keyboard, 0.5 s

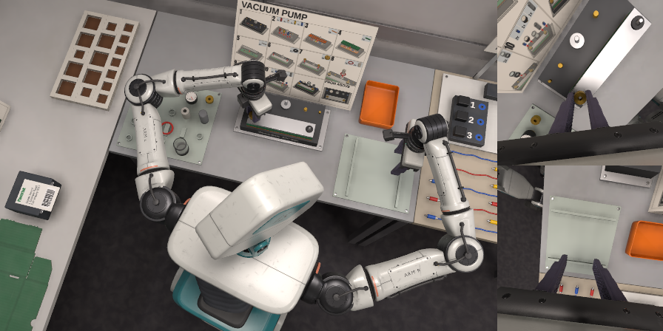R 431 1285 408, 0 100 0, 24 0 97, 56. L 8 1329 579, 1 100 0, 52 0 -85, 25. Base. Camera 2267, 0 96 29, 100 1 0

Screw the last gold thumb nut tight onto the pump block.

L> d1 z11
